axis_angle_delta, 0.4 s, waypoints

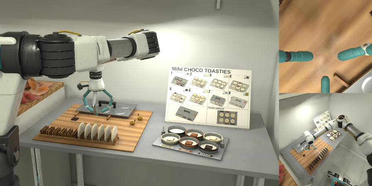R 590 -254 808, 0 0 -100, 100 -6 0, 46, tips 0 -29 168, 26 15 168, -26 15 168. Base. Camera -831 -408 1421, 95 -4 -32, -3 -100 1

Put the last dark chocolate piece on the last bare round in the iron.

position: 6.2 12.0 -1.8; rotation: 0.01 -0.03 -1.00 16.7; gripper: 4.6; thumb: 0.0 0.0 0.0; index: 0.0 0.0 0.0; middle: 0.0 0.0 0.0
base: 0.0 0.0 0.0
